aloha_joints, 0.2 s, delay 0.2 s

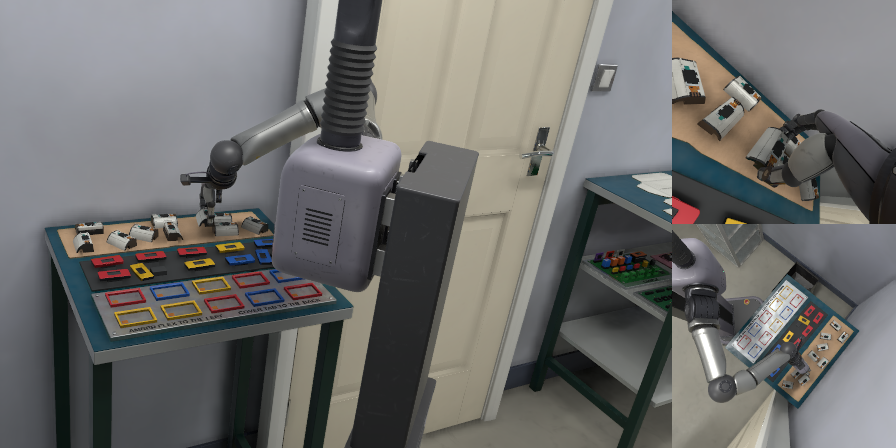R joints 138 77 13 115 44 64 -71, 429 -396 909, 1 1 -100, 56 -83 0, 51, tips 13 7 104, 20 71 105, 5 71 105, -8 35 47. Torso joints 834. Base. Camera -201 1023 1626, 21 -89 -41, -95 -28 13
[2.409, 1.342, 0.221, 2.003, 0.776, 1.117, -1.241, 0.63, 0.013, 0.007, 0.104, 0.020, 0.071, 0.105, 0.005, 0.071, 0.105, -0.008, 0.035, 0.047, 0.834, 0.000, 0.000, 0.000]

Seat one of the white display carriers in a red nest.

[2.178, 1.179, 0.426, 2.232, 1.044, 1.547, -0.486, 0.45, 0.014, 0.025, 0.103, 0.019, 0.061, 0.104, 0.005, 0.063, 0.104, -0.008, 0.036, 0.047, 0.835, 0.000, 0.000, 0.000]
